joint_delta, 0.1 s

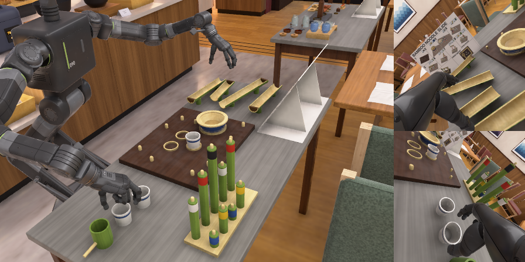R joints 38 71 -35 72 101 -57 -46, 491 -514 77, 0 0 -100, 86 51 0, 72, tips 15 3 125, 24 90 125, 6 90 125, -10 40 66, -21 39 60. L joints 60 47 -35 77 64 -74 -7, 610 352 175, 0 0 -100, -93 36 0, 96, tips 15 12 123, 21 -106 124, 4 -106 125, -13 -107 122, -28 -104 102. Torso joints 255. Base. Camera 961 -1163 801, -26 80 -54, 96 27 -6

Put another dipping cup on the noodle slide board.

R498498500498500502498499t500501500i500499500m500499500r500500500l500500500 B500500500
